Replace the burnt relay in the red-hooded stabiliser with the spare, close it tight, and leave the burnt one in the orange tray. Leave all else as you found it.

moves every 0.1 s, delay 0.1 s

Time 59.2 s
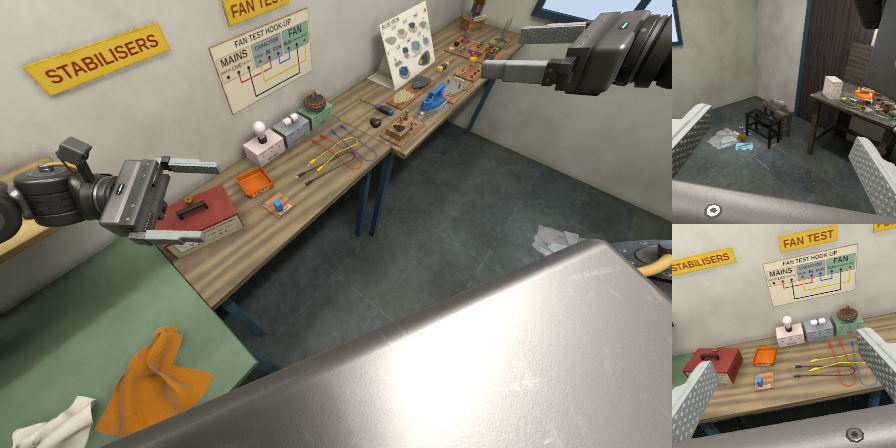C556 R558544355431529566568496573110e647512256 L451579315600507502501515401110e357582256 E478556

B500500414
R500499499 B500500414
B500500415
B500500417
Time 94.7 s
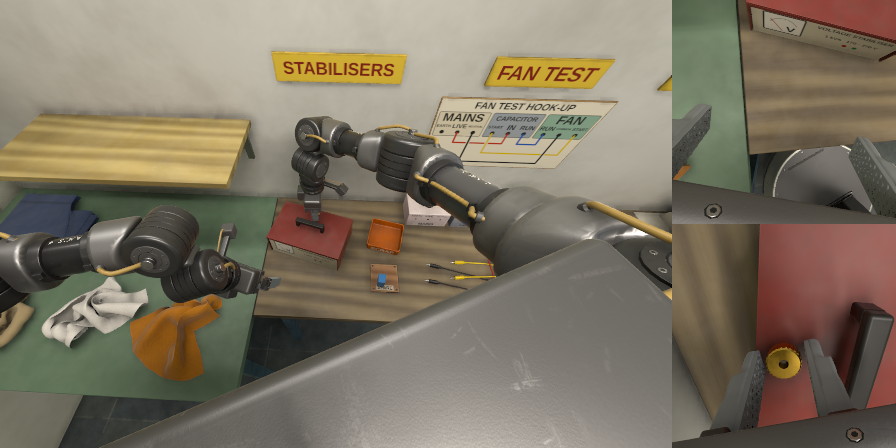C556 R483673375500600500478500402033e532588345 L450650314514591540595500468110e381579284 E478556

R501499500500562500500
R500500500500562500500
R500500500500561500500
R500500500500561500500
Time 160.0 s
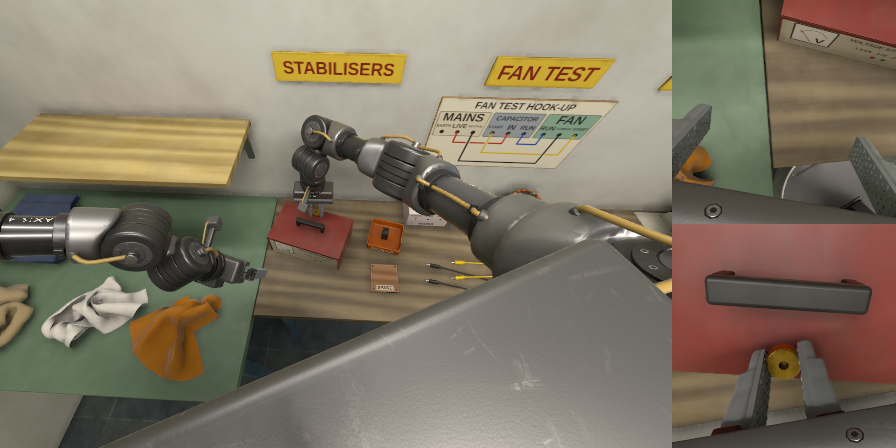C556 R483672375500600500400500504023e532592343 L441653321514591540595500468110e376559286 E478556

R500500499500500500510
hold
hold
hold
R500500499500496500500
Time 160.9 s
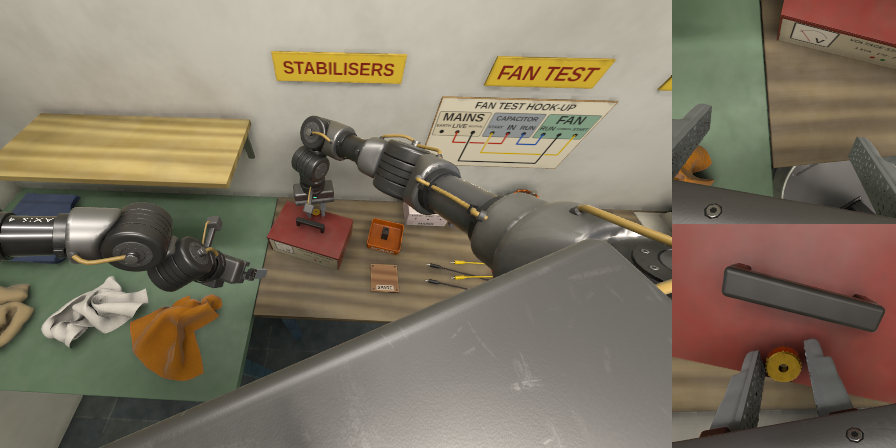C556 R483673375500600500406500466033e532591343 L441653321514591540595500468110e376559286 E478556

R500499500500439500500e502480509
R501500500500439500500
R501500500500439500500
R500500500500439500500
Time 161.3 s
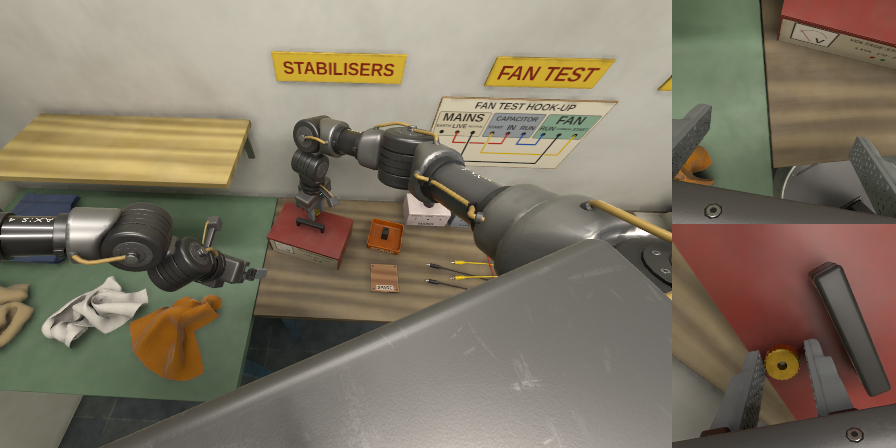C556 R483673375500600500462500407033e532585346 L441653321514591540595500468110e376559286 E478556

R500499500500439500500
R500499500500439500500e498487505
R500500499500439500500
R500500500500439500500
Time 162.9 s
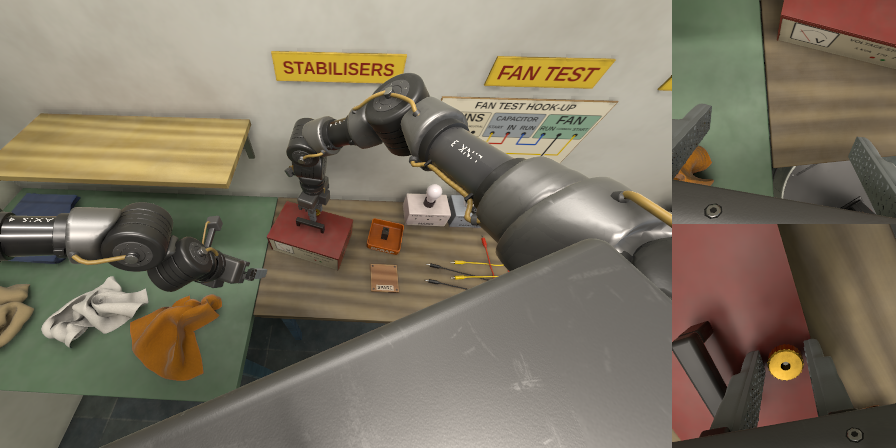C556 R483673375500600500520500598033e526566350 L441653321514591540595500468110e376559286 E478556

R500500499499438500500e501500499
R500500500500439500500e499499500
R500500500500439500500
R500500500500442500500
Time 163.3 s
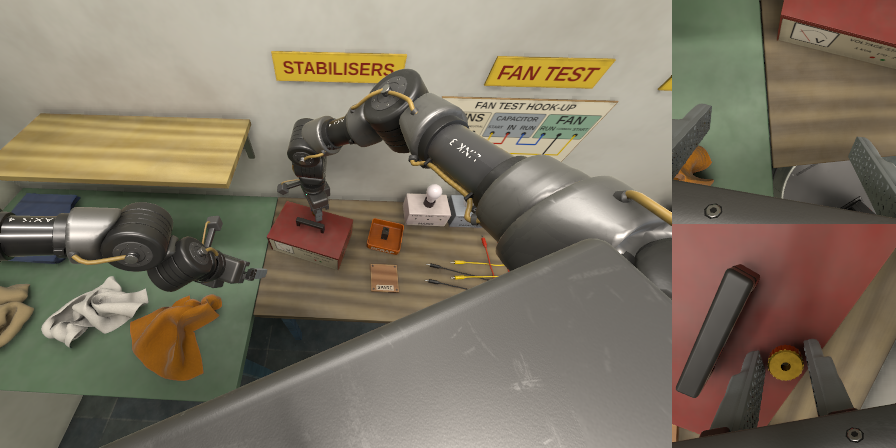C556 R483672375500600500441500581033e526565350 L441653321514591540595500468110e376559286 E478556

R500500499500461500500
R500499500500483500500
hold
R500500500500500500467
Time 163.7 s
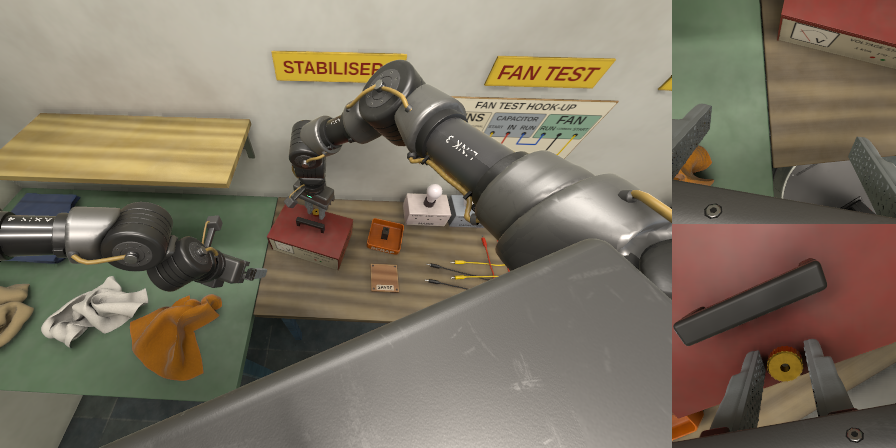C556 R483672375500600500412500547033e524562350 L441653321514591540595500468110e376559286 E478557

hold
hold
hold
R500500500500504500500
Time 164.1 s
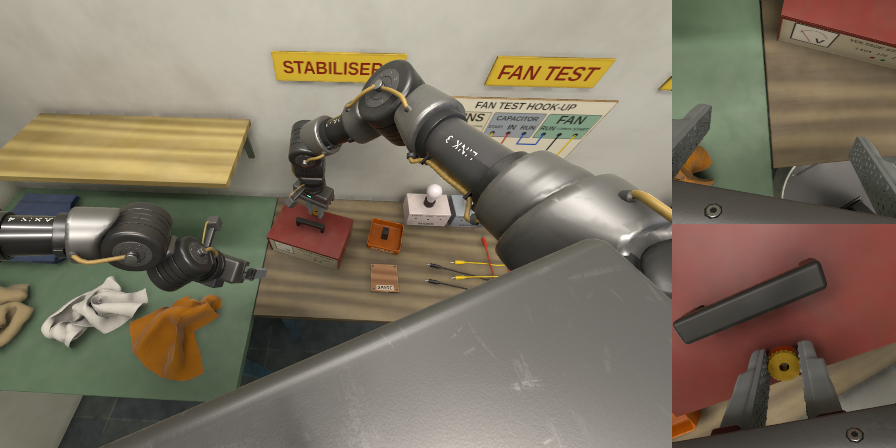C556 R483672375500600500412500547024e524562350 L441653321514591540595500468110e376559286 E478556

R500500500500524500500
R500500500500545500500
R500501499500558500500
R500501499500561500500
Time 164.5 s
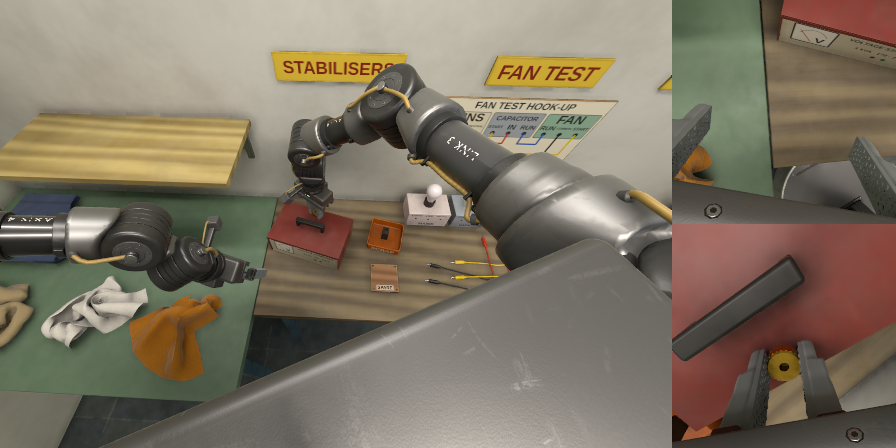C556 R483672375500600500437500577024e526566350 L441653321514591540595500468110e376559286 E478557

R500501499500561500500
R501501499500561500500
R501501499500562500500
R501501499500561500500
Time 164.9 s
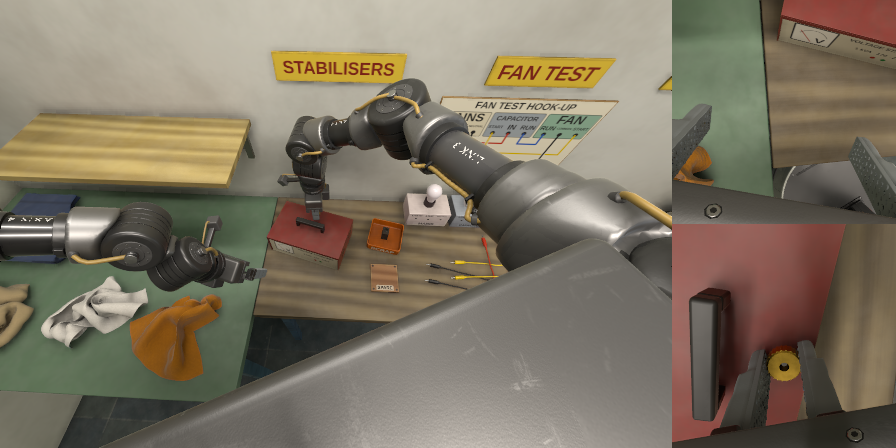C556 R483672375500600500515500599024e529571350 L441653321514591540595500468110e376559286 E478556

R500501499500561500500
R500501498500561500500
R500501498500561500500
R500501498500561500500
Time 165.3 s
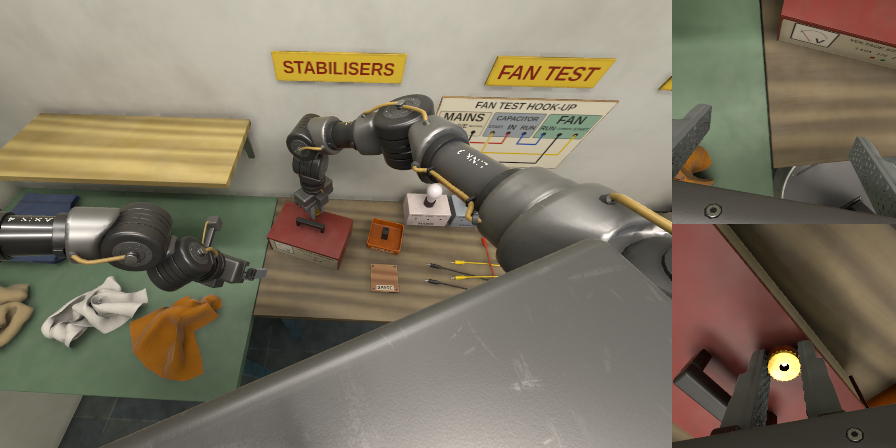C556 R483672375500600500583500556024e531577349 L441653321514591540595500468110e376559286 E478557

R500501498500562500500
R500501498500561500500
R500501498500561500500
R500501498500561500500
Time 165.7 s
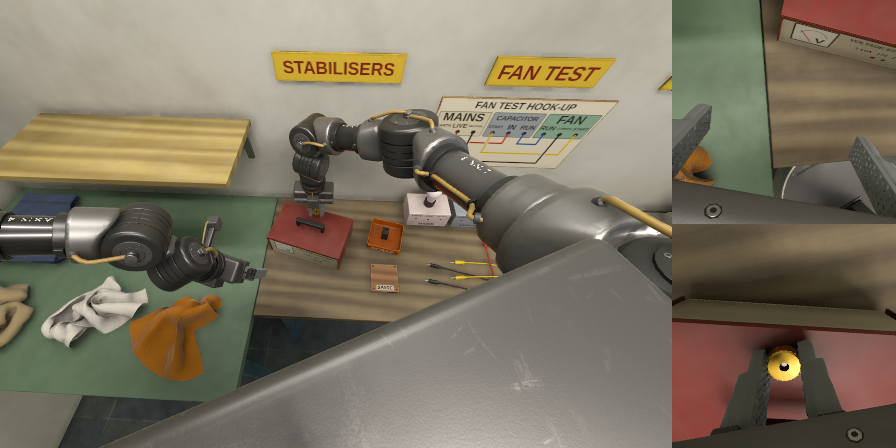C556 R483672375500600500597500477023e532581347 L441653321514591540595500468110e376559286 E478556

R500501498499562500500
R499501498499562500500
R499501498499562500500
R499501498500562500500
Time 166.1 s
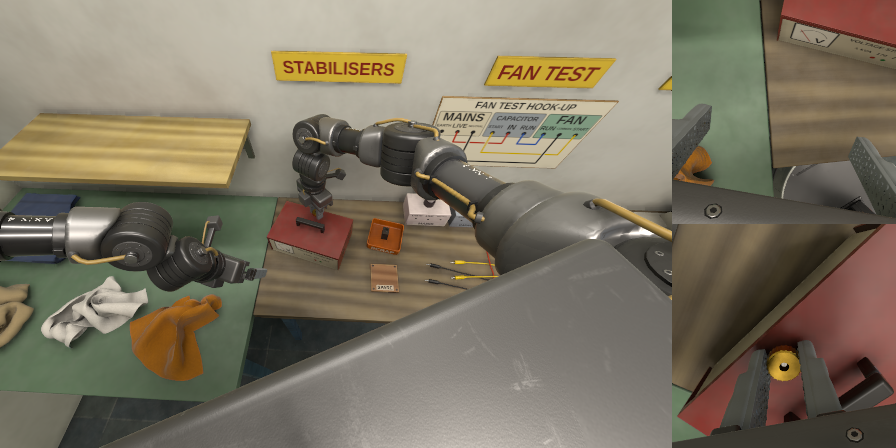C556 R483672375500600500548500412023e533586346 L441653321514591540595500468110e376559286 E478557

R499501499500561500500
R499501499499560500500
R499501499500561500500
R499501499500562500500
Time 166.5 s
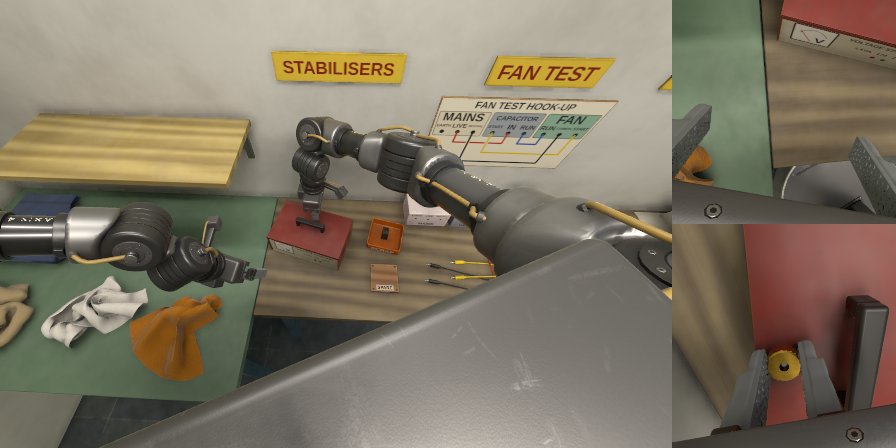C556 R483672375500600500468501405023e532589344 L441653321514591540595500468110e376559286 E478556

R499501499500562500500
R499500499500561500500
R499500500500561500500
R499500500500557500500
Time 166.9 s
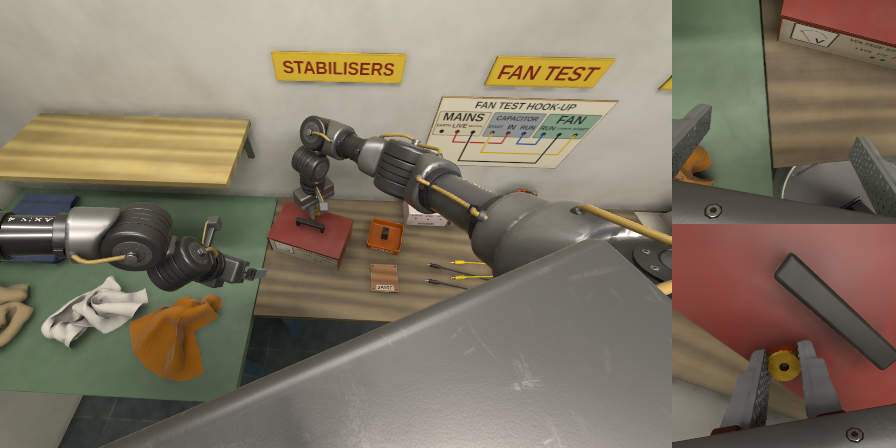C556 R483672375500600500408501461023e532592342 L441653321514591540595500468110e376559286 E478556

R500500500500539500500
hold
hold
R500500500500500500500
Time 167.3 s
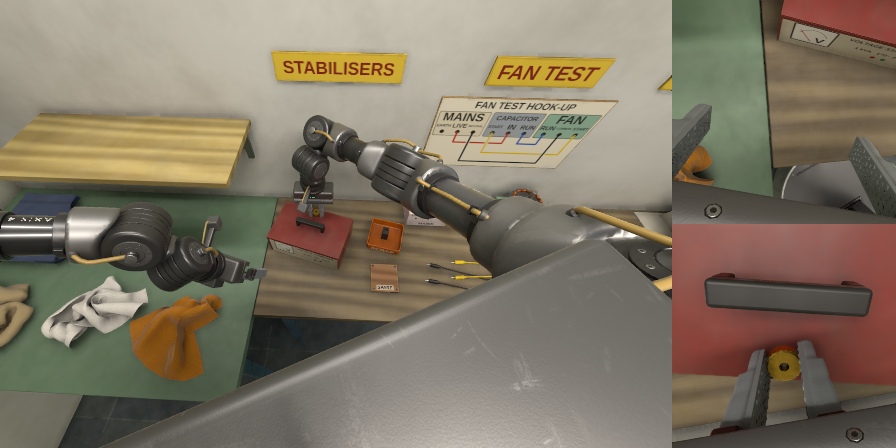C556 R483673375500600500400500504023e532594342 L441653321514591540595500468110e376559286 E478556

hold
R500500500500500500510
hold
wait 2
R500500500500488500500
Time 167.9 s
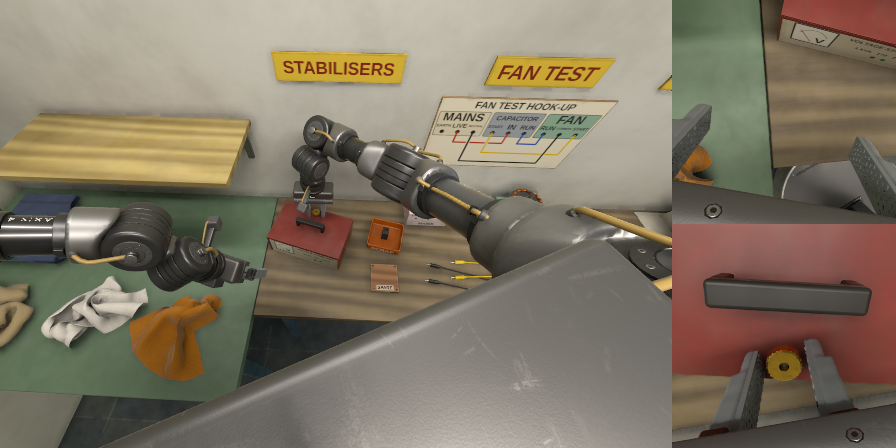C556 R483673375500600500400500504033e531593342 L441653321514591540595500468110e376559286 E478556

R500500499500466500500
R500500500500447501500
R500500500500439500500
R500499500500439500500e500488506
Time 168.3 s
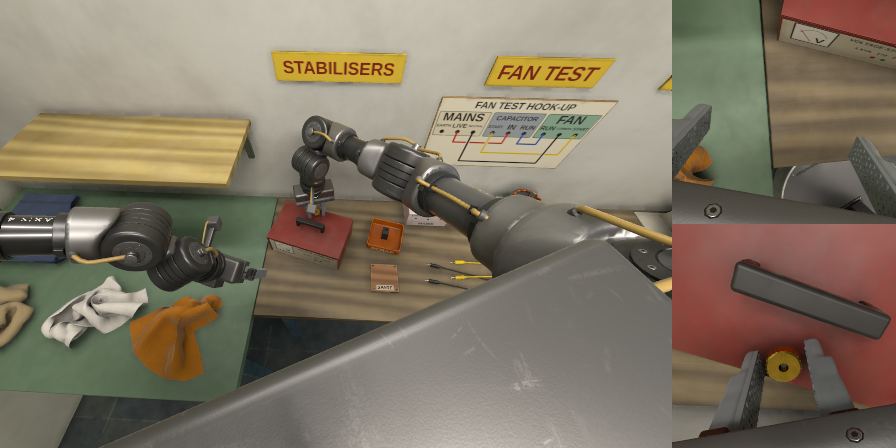C556 R483673375500600500410500456033e532592343 L441653321514591540595500468110e376559286 E478556

R500499500500439500500
R500499500500439500500
R500500500500438500500e501488506
R500500500500439500500
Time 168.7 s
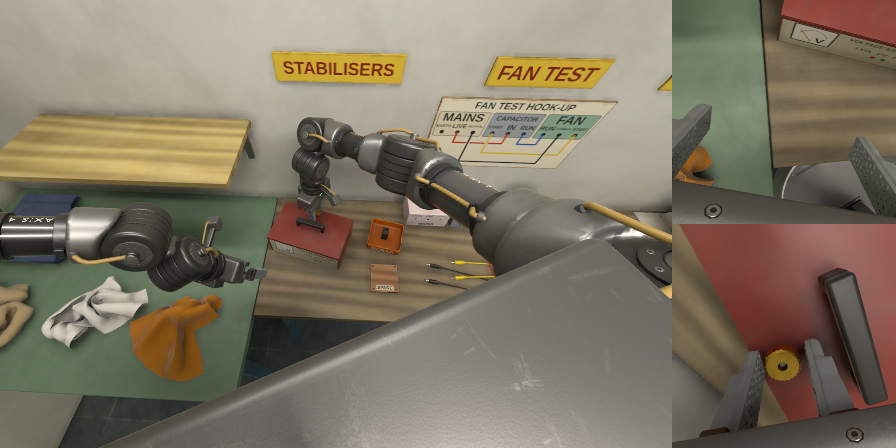C556 R483673375500600500471500404033e532587345 L441653321514591540595500468110e376559286 E478556

R501500500500438500500
R500499499500438500500
R500499499500439500500
R500499500500439500500
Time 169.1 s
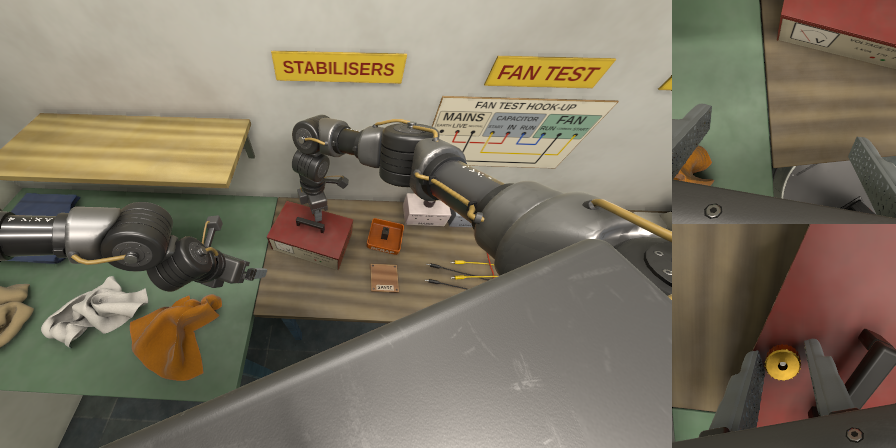C556 R483673375500600500552500415033e532583347 L441653321514591540595500468110e376559286 E478556

R500500500500439500500
R500500500500438500500
R500500500500438500500e496485504
R500500500500439500500
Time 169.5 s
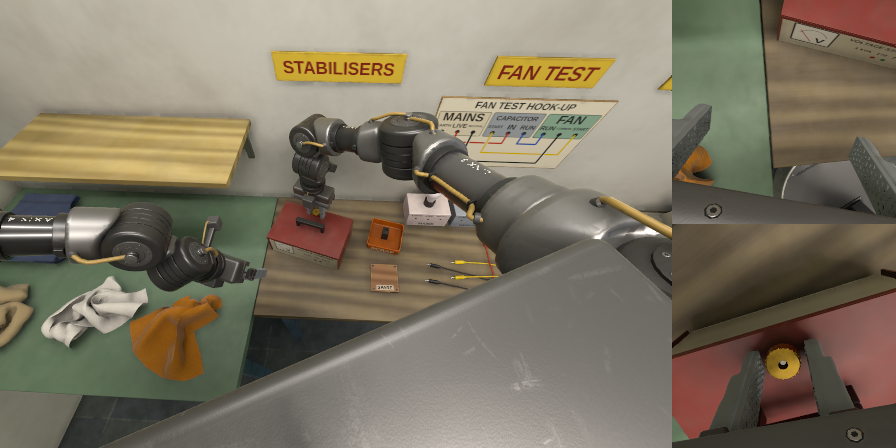C556 R483673375500600500598500481033e531579348 L441653321514591540595500468110e376559286 E478557

R500499500500439500500
R500500499500439500500
R500500500500439500500
R500500500500439500500
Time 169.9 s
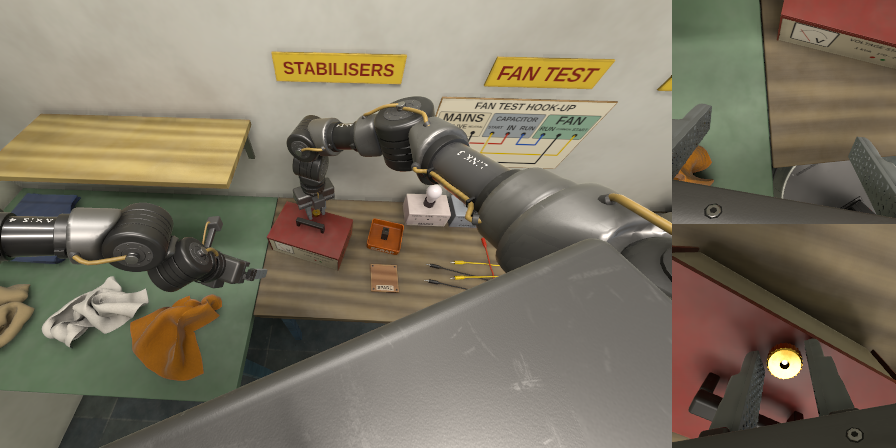C556 R483673375500600500580500560033e530574349 L441653321514591540595500468110e376559286 E478557

R500499500500439500500
R500499500500439500500
R500499500500439500500
R500500500500439500500
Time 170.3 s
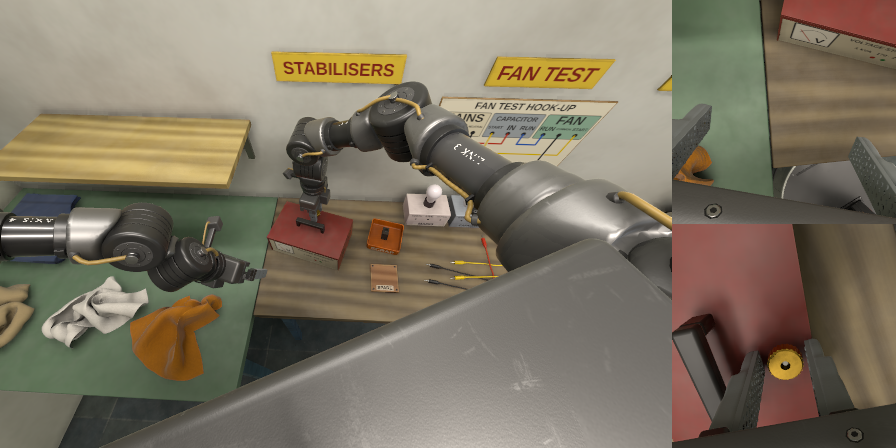C556 R483673375500600500510500600033e527568350 L441653321514591540595500468110e376559286 E478556

R500500500500438500500e496490500
R500500500499438500500e498496499
R500499500499439500500
R500500500500452500500
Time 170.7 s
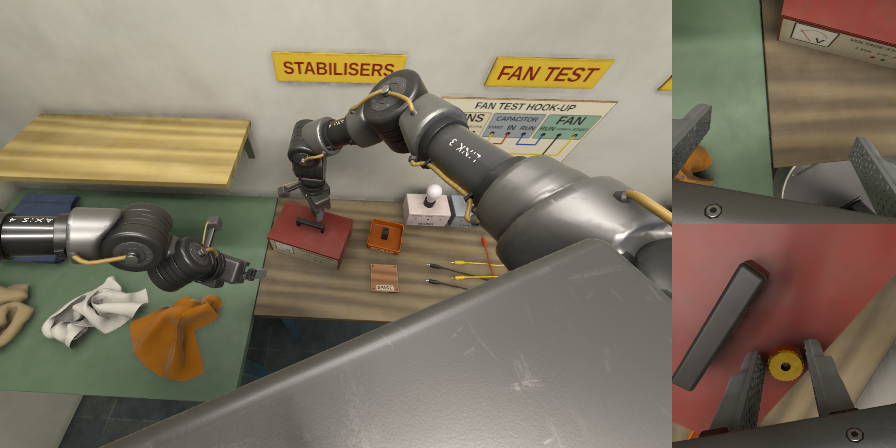C556 R483673375500600500433500574033e526565350 L441653321514591540595500468110e376559286 E478557

R500500500500473500500
hold
hold
R500500500500501500467
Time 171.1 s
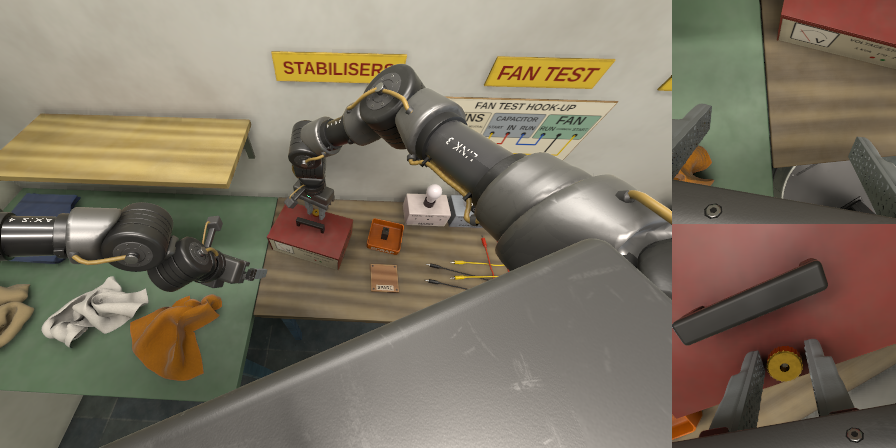C556 R483673375500600500412500547033e525564350 L441653321514591540595500468110e376559286 E478557

hold
hold
hold
hold
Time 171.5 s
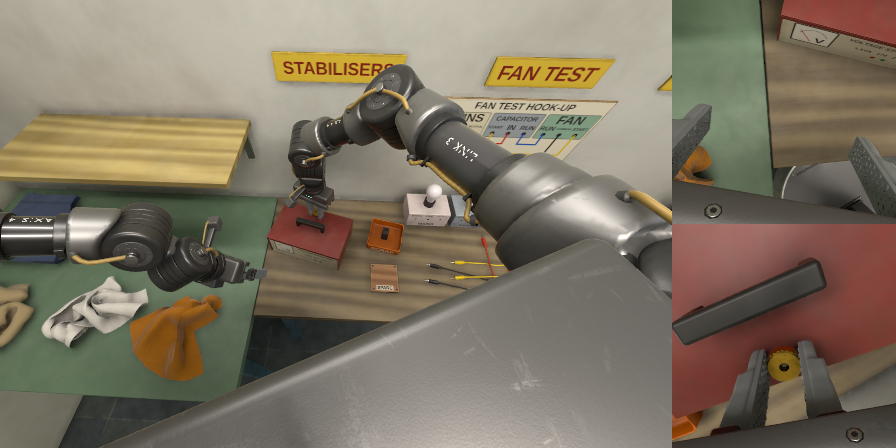C556 R483673375500600500412500548024e524564350 L441653321514591540595500468110e376559286 E478556

hold
R500500499500512500500
R500500499500534500500
R500500499500553500500
R500500499500561500500
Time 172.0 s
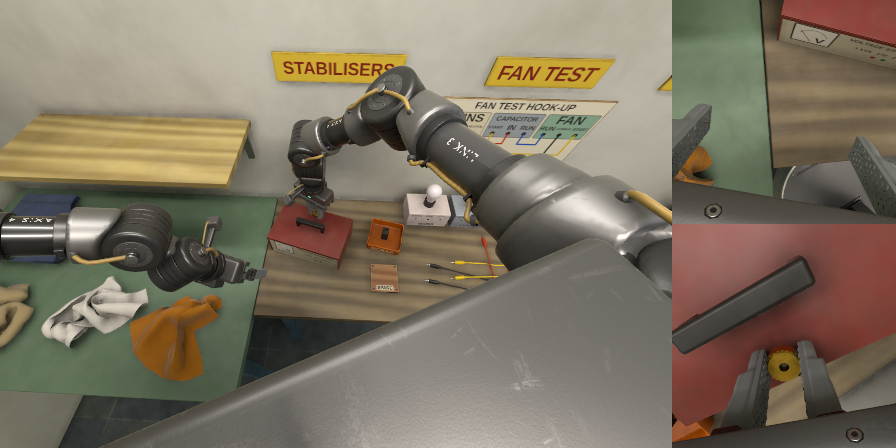C556 R483673375500600500429500570024e526566350 L441653321514591540595500468110e376559286 E478556

R500500499500561500500
R500501499500561500500
R500501499500561500500
R500501499500561500500
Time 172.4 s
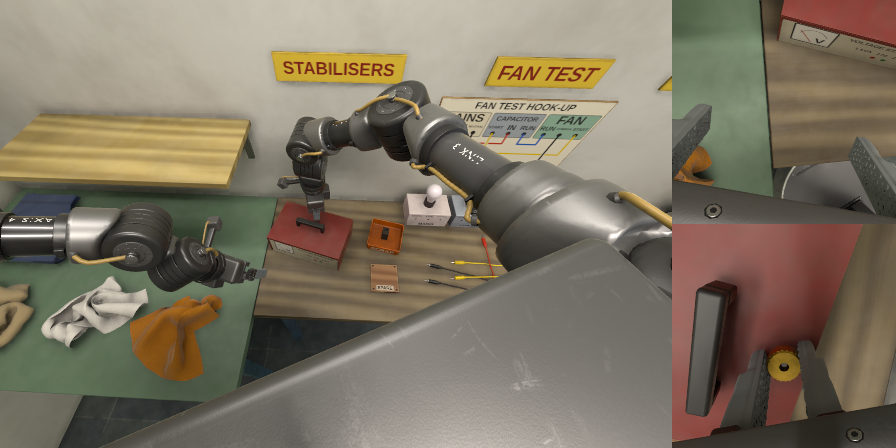C556 R483673375500600500504500600024e529572349 L441653321514591540595500468110e376559286 E478556

R500501499500561500500
R500501499500561500500
R500501498500562500500
R500501498500562500500
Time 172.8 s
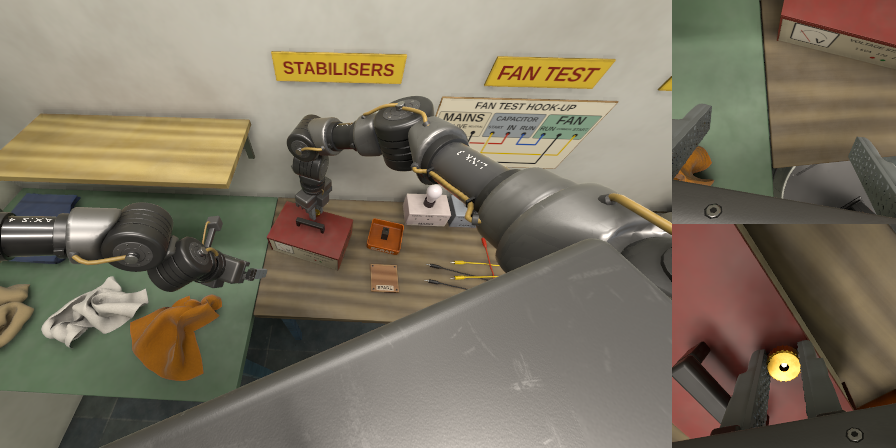C556 R483673375500600500576500565024e531577348 L441653321514591540595500468110e376559286 E478556

R500501498500562500500
R500500498500562500500
R500500498500561500500
R500500498500560500500
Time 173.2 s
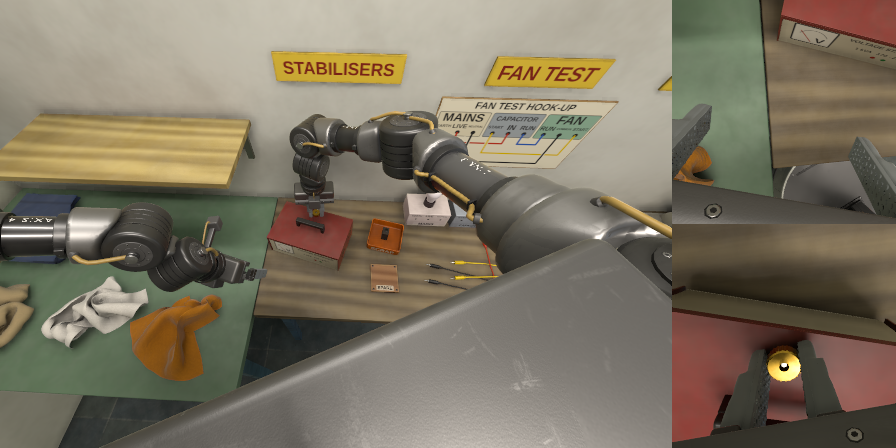C556 R483673375500600500599500486024e532582347 L441653321514591540595500468110e376559285 E478557

R500500498499561500500
R499500498499562500500
R499500498499561500500
R499500498499561500500
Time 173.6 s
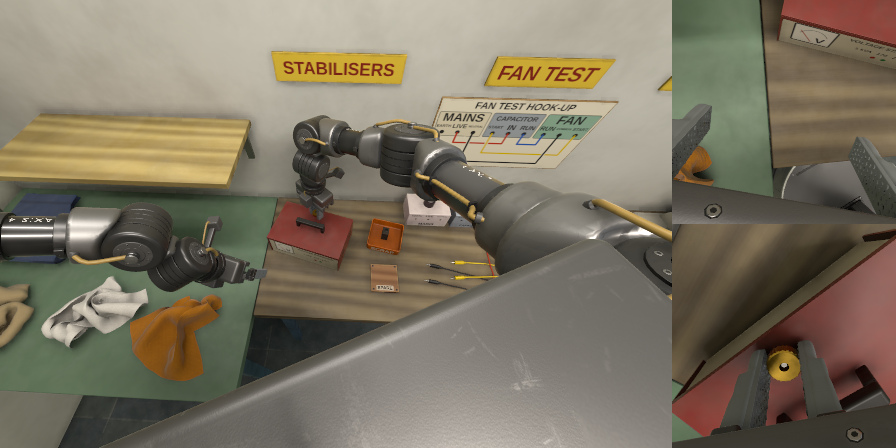C556 R483673375500600500556501417024e532586346 L441653321514591540595500468110e376559286 E478557

R499500499499561500500
R499500499500562500500
R499500499500561500500
R499500499500562500500
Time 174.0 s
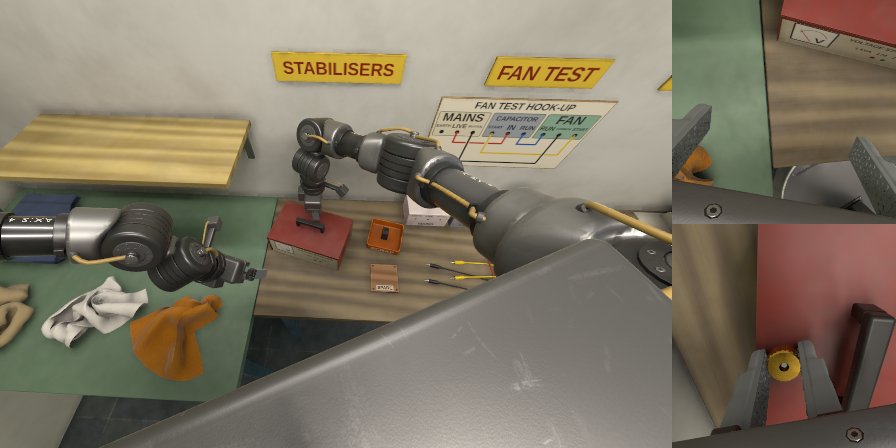C556 R483673375500600500477500403024e532590344 L441653321514591540595500468110e376559286 E478557

R499500499500562500500
R499500499500562500500
R499500499500561500500
R500500500500561500500
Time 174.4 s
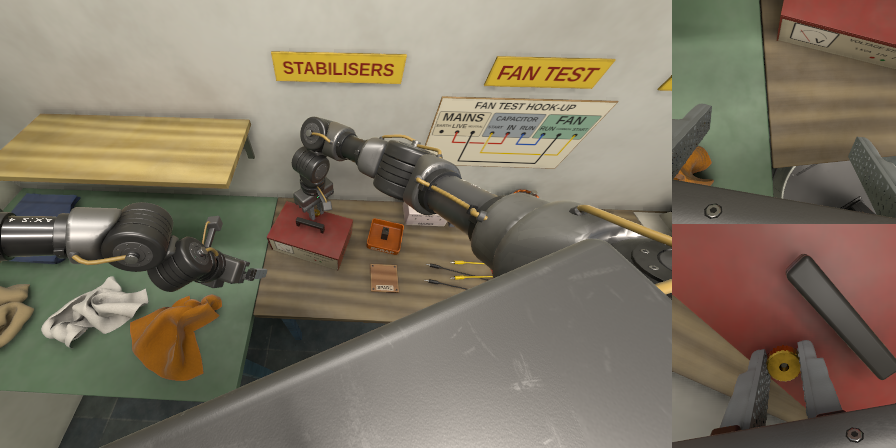C556 R483673375500600500413500452024e532593342 L441653321514591540595500468110e376559286 E478557

R500500500500549500500
R500500500500527500500
hold
hold
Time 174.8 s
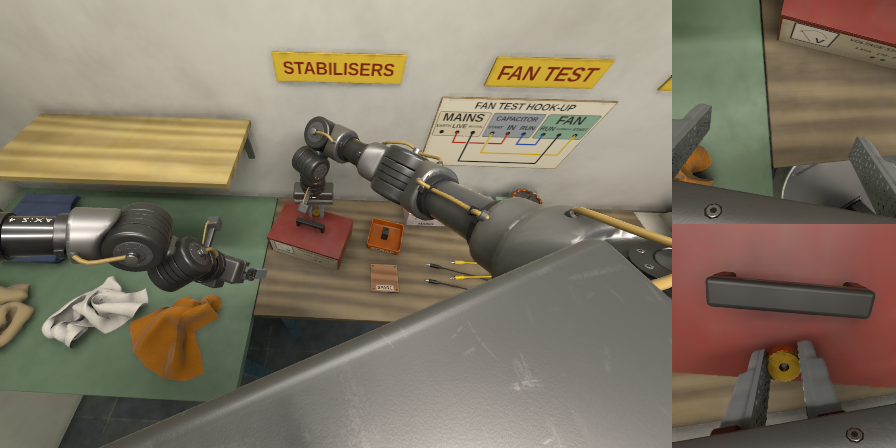C556 R483673375500600500400500504024e531594341 L441653321514591540595500468110e376559286 E478557

hold
R500500500500500500510
hold
hold
hold
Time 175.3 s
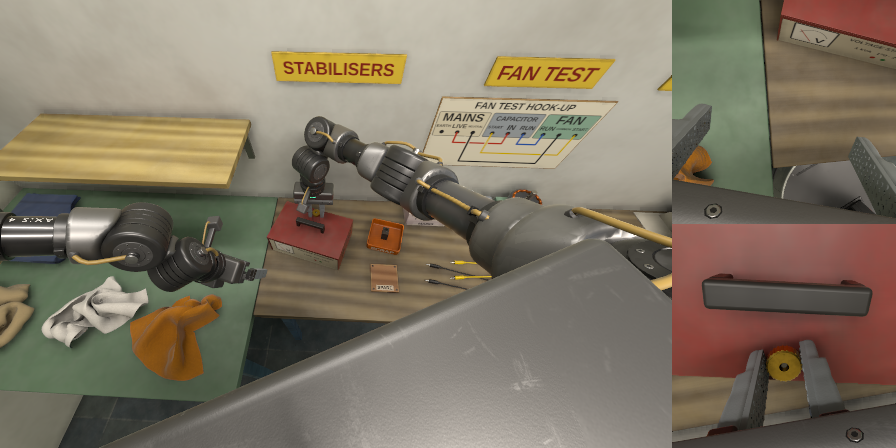C556 R483673375500600500400500505034e531594341 L441653321514591540595500468110e376559286 E478557

R500500499500487500500
R500499499500465500500
R500499500500447500500
R500499500500440500500
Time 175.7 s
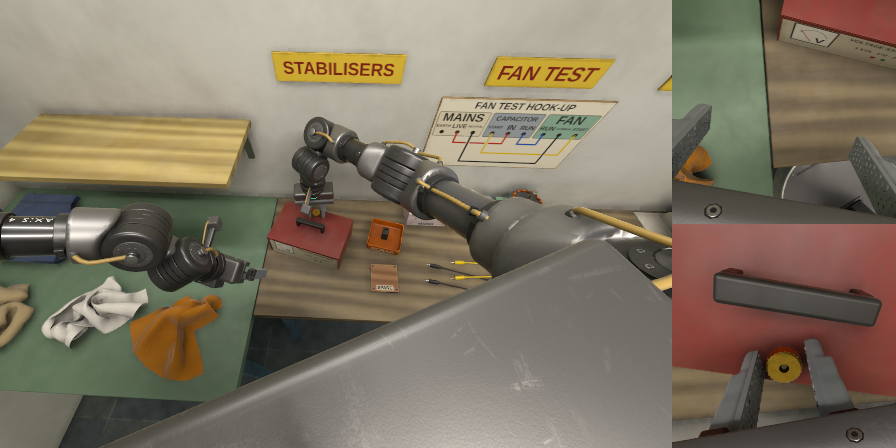C556 R483673375500600500403500475034e532593342 L441653321514591540595500468110e376559286 E478556

R500500500500439500500
R500500500500439500500
R500499500500439500500
R500500500499439500500e501488505
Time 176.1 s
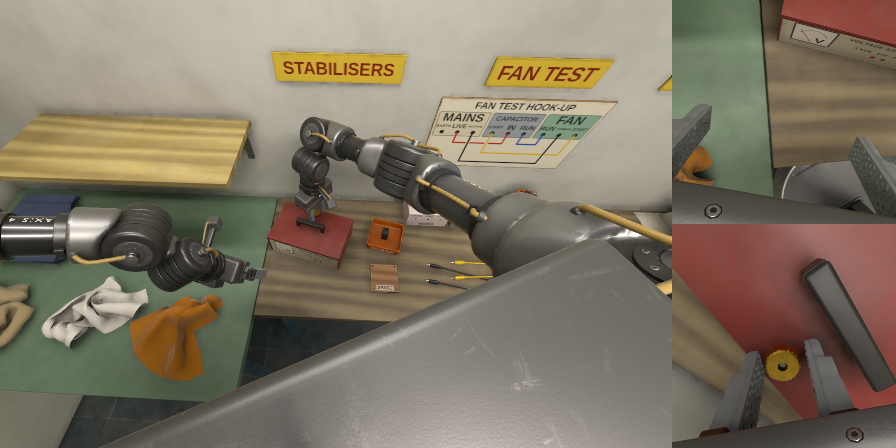C556 R483673375500600500452501412034e532590344 L441653321514591540595500468110e376559286 E478556

R500500500499439500500
R500500500500439500500
R500499500500438500500
R500499500500438500500
